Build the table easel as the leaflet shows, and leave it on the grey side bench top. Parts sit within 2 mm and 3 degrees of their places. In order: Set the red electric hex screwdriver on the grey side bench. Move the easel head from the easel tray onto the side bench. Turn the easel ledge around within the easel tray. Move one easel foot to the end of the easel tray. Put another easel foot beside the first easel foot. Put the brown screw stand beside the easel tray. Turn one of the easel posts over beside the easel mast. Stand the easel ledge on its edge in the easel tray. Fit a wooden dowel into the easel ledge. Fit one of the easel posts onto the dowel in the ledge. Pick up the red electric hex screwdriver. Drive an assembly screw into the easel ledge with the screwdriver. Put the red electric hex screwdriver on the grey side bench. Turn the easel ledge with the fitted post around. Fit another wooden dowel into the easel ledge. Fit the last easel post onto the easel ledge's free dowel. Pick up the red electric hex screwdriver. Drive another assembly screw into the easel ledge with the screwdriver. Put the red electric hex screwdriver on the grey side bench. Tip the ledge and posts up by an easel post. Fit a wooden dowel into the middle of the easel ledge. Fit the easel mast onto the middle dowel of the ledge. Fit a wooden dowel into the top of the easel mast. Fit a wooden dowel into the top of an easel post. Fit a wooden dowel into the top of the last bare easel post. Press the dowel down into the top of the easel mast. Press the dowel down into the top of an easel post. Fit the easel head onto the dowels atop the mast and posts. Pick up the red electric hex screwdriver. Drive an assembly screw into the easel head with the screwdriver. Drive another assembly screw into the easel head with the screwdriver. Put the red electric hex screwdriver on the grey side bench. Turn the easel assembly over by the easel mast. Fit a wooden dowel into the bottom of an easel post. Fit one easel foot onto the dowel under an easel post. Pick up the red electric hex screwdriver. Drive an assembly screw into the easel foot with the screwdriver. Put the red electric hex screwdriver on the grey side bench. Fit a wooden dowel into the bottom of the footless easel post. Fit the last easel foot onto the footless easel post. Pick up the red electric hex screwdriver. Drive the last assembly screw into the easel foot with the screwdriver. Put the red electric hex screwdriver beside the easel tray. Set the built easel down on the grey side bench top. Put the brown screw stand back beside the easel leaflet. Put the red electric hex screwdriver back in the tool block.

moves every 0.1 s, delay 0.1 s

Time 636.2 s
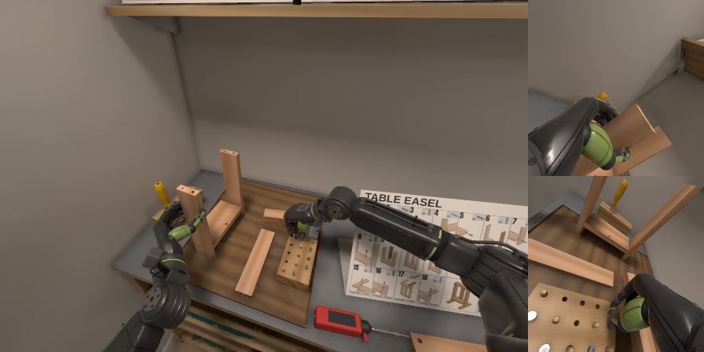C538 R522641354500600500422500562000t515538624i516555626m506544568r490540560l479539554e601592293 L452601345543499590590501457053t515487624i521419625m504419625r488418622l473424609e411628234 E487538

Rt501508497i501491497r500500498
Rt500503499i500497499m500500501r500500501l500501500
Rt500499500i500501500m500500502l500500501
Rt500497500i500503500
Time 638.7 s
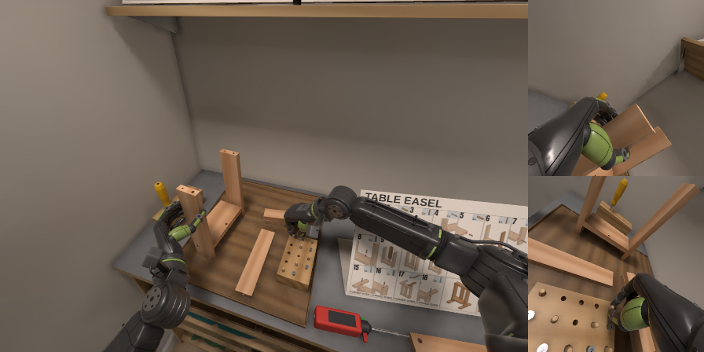C538 R522641354500600500422500562000t515539624i516556626m506544569r490540560l479539554e601592293 L452601345543499590590501457053t515487624i521419625m504419625r488418622l473424609e411628234 E487538

hold
Rm500500497r500501498l500501498
hold
Ri502490496m500500498
Rt501504499i501495499m500500499
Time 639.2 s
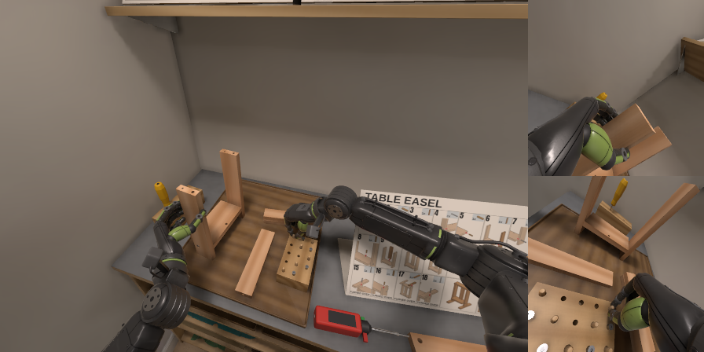C538 R522641355500600500422500562000t515539624i516556626m506544565r491541558l479540552e601592293 L452601345543499590590501457053t515487624i521419625m504419625r488418622l473424609e411628234 E487538

Rt500499500i500501500m500500502r500499501l500499501
Rt500497500i499503500m500500502
Rt500496500i499505500
hold
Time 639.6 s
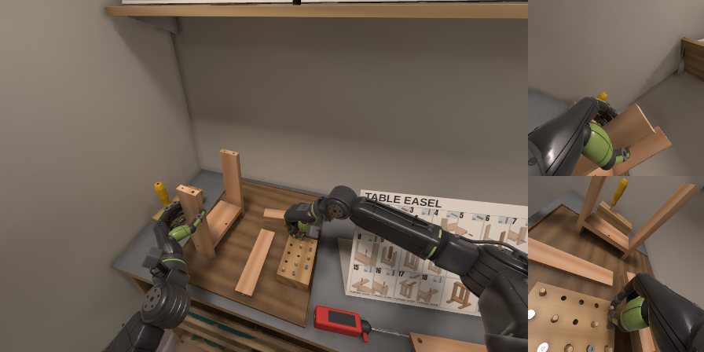C538 R522641354500600500422500562000t514536624i516557625m506544567r491540558l478539553e601592293 L452601345543499590590501457053t515487624i521419625m504419625r488418622l473424609e411628234 E487538

hold
Ri499505501
hold
Ri499506501
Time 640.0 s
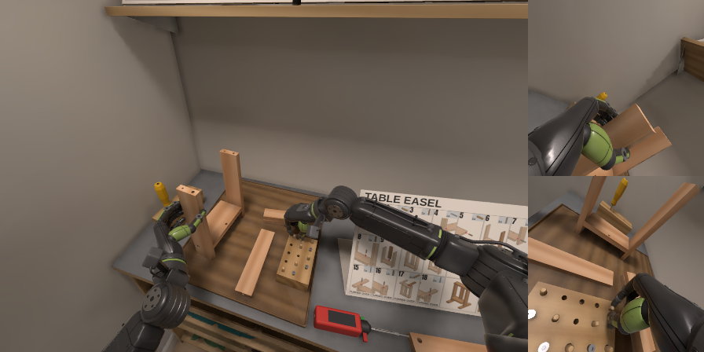C538 R523642354500600500422500562002t514534624i516558625m506544567r491540559l478539553e601592293 L452601345543499590590501457053t515487624i521419625m504419625r488418622l473424609e411628234 E487538

R499500498
R498500498i499506501
hold
Ri499505501
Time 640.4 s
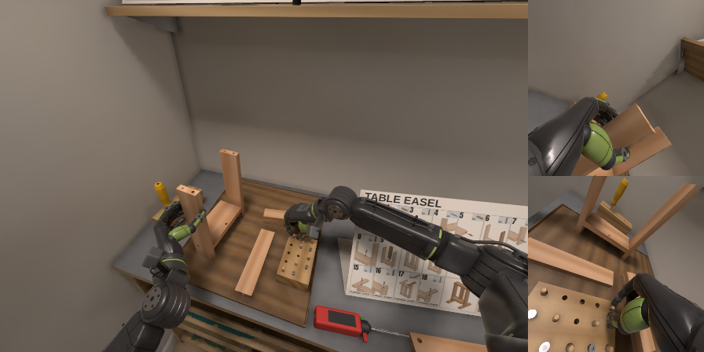C538 R522641354501600500422500562003t514534624i516560625m506544567r491540559l478539553e601592293 L452601345543499590590501457053t515487624i521419625m504419625r488418622l473424609e411628234 E487538

Rt500505500i500497500m500499508r499500508l500500507
Ri500496500
Rt501505500i501495500
Rt501505500i501494500
